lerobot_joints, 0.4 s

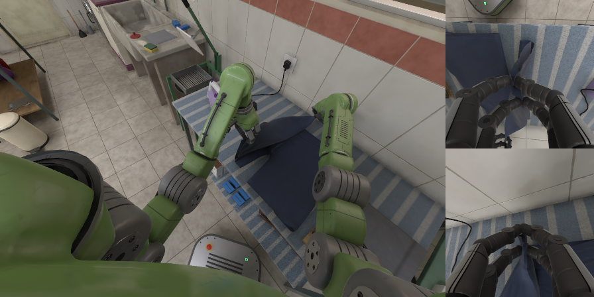R joints 5 25 53 21 14 -65 150, 801 -270 971, 68 -11 -72, -56 -72 -42, 0, tips 18 -2 146, 18 6 148, -18 15 145, -18 -2 146. L joints -16 -10 87 51 78 -157 -38, 510 35 1045, 15 -20 -97, 61 79 -7, 0, tips 18 -3 144, 18 -19 144, -18 -3 146, -18 11 146. Torso joints 710. Base. Camera 102 19 1545, 53 15 -83, 27 -96 0
{"right_j1.pos": 4.8, "right_j2.pos": 24.8, "right_j3.pos": 53.0, "right_j4.pos": 21.0, "right_j5.pos": 14.1, "right_j6.pos": -64.7, "right_j7.pos": 150.0, "right_grip.pos": 0, "right_thumb_x.pos": 18.1, "right_thumb_y.pos": -2.4, "right_thumb_z.pos": 146.5, "right_index_x.pos": 18.4, "right_index_y.pos": 6.5, "right_index_z.pos": 147.9, "right_middle_x.pos": -18.4, "right_middle_y.pos": 14.7, "right_middle_z.pos": 145.4, "right_ring_x.pos": -18.4, "right_ring_y.pos": -2.0, "right_ring_z.pos": 145.9, "left_j1.pos": -16.0, "left_j2.pos": -9.8, "left_j3.pos": 87.4, "left_j4.pos": 50.5, "left_j5.pos": 77.8, "left_j6.pos": -157.3, "left_j7.pos": -38.1, "left_grip.pos": 0, "left_thumb_x.pos": 18.2, "left_thumb_y.pos": -3.3, "left_thumb_z.pos": 144.1, "left_index_x.pos": 18.4, "left_index_y.pos": -19.0, "left_index_z.pos": 144.3, "left_middle_x.pos": -18.4, "left_middle_y.pos": -3.2, "left_middle_z.pos": 145.9, "left_ring_x.pos": -18.4, "left_ring_y.pos": 10.7, "left_ring_z.pos": 146.3, "t1.pos": 710.4, "forward.pos": 0.0, "left.pos": 0.0, "turn_left.pos": 0.0}

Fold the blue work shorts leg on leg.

{"right_j1.pos": 2.6, "right_j2.pos": 30.1, "right_j3.pos": 48.3, "right_j4.pos": 18.8, "right_j5.pos": 11.6, "right_j6.pos": -62.8, "right_j7.pos": 152.3, "right_grip.pos": 0, "right_thumb_x.pos": 18.2, "right_thumb_y.pos": 27.7, "right_thumb_z.pos": 125.5, "right_index_x.pos": 18.4, "right_index_y.pos": -38.3, "right_index_z.pos": 112.3, "right_middle_x.pos": -18.4, "right_middle_y.pos": -26.5, "right_middle_z.pos": 119.1, "right_ring_x.pos": -18.4, "right_ring_y.pos": 36.1, "right_ring_z.pos": 114.1, "left_j1.pos": -12.7, "left_j2.pos": -6.8, "left_j3.pos": 85.4, "left_j4.pos": 49.2, "left_j5.pos": 78.5, "left_j6.pos": -157.2, "left_j7.pos": -41.1, "left_grip.pos": 0, "left_thumb_x.pos": 18.3, "left_thumb_y.pos": -26.8, "left_thumb_z.pos": 126.5, "left_index_x.pos": 18.4, "left_index_y.pos": 18.5, "left_index_z.pos": 123.3, "left_middle_x.pos": -18.4, "left_middle_y.pos": 36.9, "left_middle_z.pos": 113.6, "left_ring_x.pos": -18.4, "left_ring_y.pos": -31.2, "left_ring_z.pos": 115.9, "t1.pos": 710.4, "forward.pos": -15.2, "left.pos": -18.8, "turn_left.pos": 0.0}
